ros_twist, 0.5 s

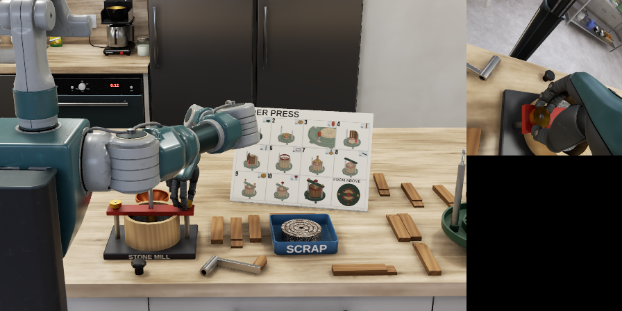R 543 -218 128, 1 1 -100, -90 43 0, 23, tips 15 28 124, 25 65 125, 6 66 125, -10 41 57, -21 40 52. Base. Camera -1107 -382 879, 94 2 -35, 2 -100 0

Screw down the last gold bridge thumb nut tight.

twist: {linear: {x: -0.006, y: 0.003, z: -0.003}, angular: {x: -0.02, y: 0.01, z: -2.03}}
gripper: {position: 0.008}
thumb: {thumb_x: 0.002, thumb_y: 0.004, thumb_z: -0.002}
index: {index_x: -0.001, index_y: 0.000, index_z: -0.001}
middle: {middle_x: 0.002, middle_y: -0.001, middle_z: 0.000}
ring: {ring_x: -0.002, ring_y: 0.001, ring_z: -0.001}
little: {little_x: -0.002, little_y: 0.004, little_z: -0.004}
cmd_vel: {linear: {x: 0.000, y: 0.000}, angular: {z: -0.002}}
